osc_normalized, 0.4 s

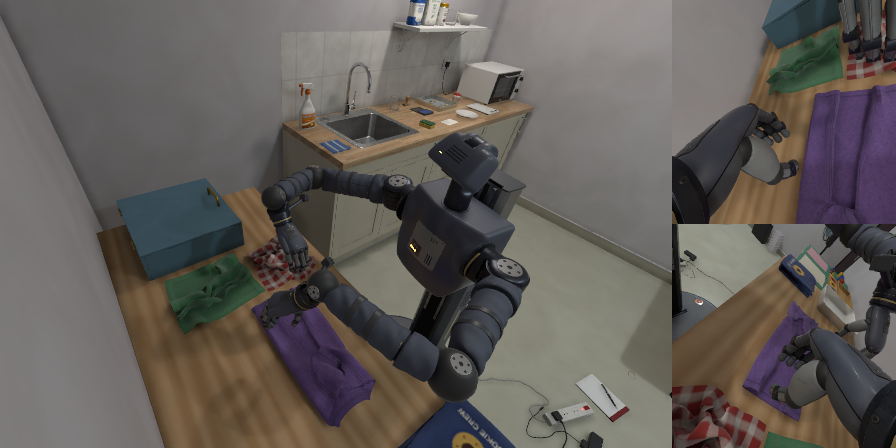R 467 -185 948, 0 3 -100, -20 98 3, 36, tips 15 21 124, 21 72 125, 4 73 125, -12 73 122, -27 75 109. L 580 -4 939, -1 2 -100, -71 70 2, 36, tips 15 -21 124, 21 -72 126, 4 -72 126, -13 -73 122, -27 -75 109. Base. Camera 759 486 1690, -42 -66 -62, -88 47 9

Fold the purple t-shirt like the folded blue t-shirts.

[-0.011, 0.027, -0.074, 0.047, 0.008, -0.001, 0.25, 0.000, 0.000, 0.000, 0.000, 0.000, 0.000, 0.000, 0.000, 0.000, 0.000, 0.000, 0.000, 0.000, 0.000, 0.000, 0.092, -0.329, -0.060, 0.038, 0.027, -0.290, 0.24, 0.000, 0.000, 0.000, 0.000, 0.000, 0.000, 0.000, 0.000, 0.000, 0.000, 0.000, 0.000, 0.000, 0.000, 0.000, 0.000, 0.000, 0.000]
